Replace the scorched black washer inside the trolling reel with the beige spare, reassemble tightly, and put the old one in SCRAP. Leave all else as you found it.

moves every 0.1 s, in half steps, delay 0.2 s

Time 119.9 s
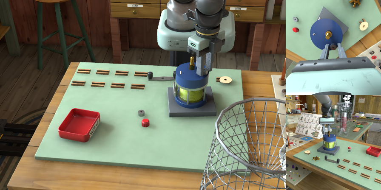C537 R534681515500600500577500564025e534593601

hold
R500500500500474500500e486500501
R500500500500430500500
R500500500500400500500
R500500500500392500500
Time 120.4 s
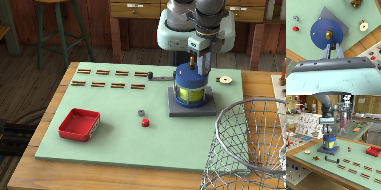C537 R534681515500600500572500570018e532594601

R500500500500392500500
R500500500500392500500
R500500500500390500500
R500500500500390500500
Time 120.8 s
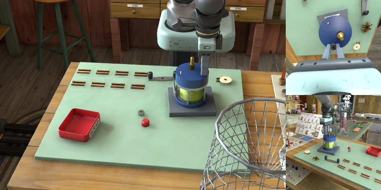C537 R534681515500600500501500600018e528594601

R500500500500390500500
R500500500501390502500e470506497
R500500500501392502500
R500500500500392500500
